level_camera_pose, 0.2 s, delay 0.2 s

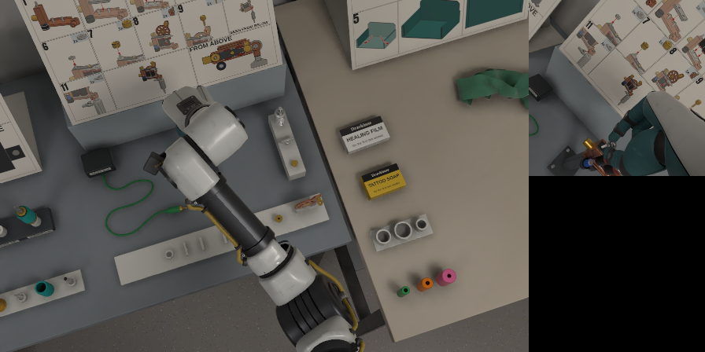R -137 1092 419, 0 100 -1, -54 1 84, 1, tips 15 35 124, 17 57 126, 7 45 63, -10 42 56, -22 42 51. Base. Camera 1327, 0 96 29, 100 0 0
R466773355500600499446501584001t500500500i500500500m500500500r500500500l500500500 B500500500

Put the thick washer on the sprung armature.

R465774355500600500446500584000t501510497i501490496
